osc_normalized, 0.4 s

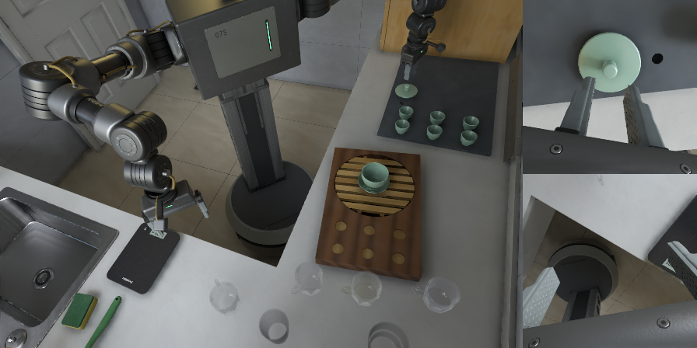R 549 -343 297, 0 0 -100, 0 -100 0, 110. L 161 615 104, 0 0 -100, 42 -91 0, 30. Base. Camera 1067 -204 1010, -62 10 -78, 35 92 -16

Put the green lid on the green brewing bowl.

[0.000, 0.000, 0.000, 0.000, 0.000, 0.000, -1.00, -0.001, 0.000, -0.227, 0.000, 0.000, 0.000, 0.45, 0.000, 0.000, 0.000]
